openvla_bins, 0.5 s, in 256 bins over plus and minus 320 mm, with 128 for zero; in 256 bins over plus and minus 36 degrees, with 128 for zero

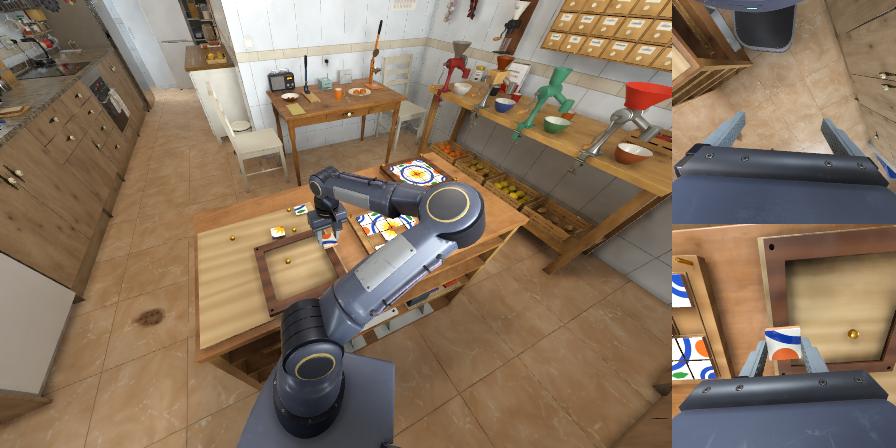R -26 45 739, 0 69 73, -91 30 -29, 48. L -462 362 131, 0 68 73, -20 72 -67, 110. Base. Head -79 47. Camera 667, 0 -68 -73

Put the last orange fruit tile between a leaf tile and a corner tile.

172 102 152 128 131 132 90 128 128 128 128 128 128 255 128 128 128 128 128
